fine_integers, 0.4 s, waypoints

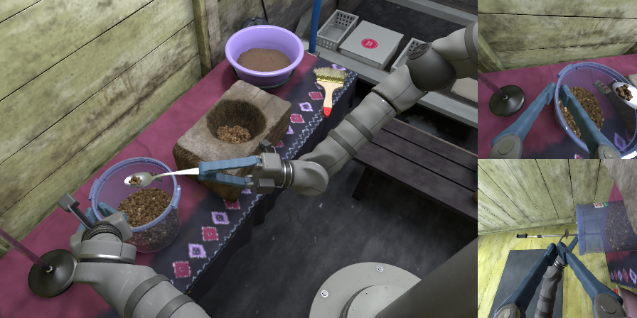R 601 118 212, 78 59 23, 19 14 -97, 0. L 763 298 159, 70 -35 -61, -45 -89 0, 9. Camera 306 434 850, 31 -49 -81, -85 -52 -2
60141,11756,21223,-12353,6142,-7785,44,76295,29765,15931,25824,-6072,12601,867

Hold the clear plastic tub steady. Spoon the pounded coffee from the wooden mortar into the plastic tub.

60211,11720,22005,-13216,6149,-7904,0,76269,29787,15919,25839,-6161,12625,0
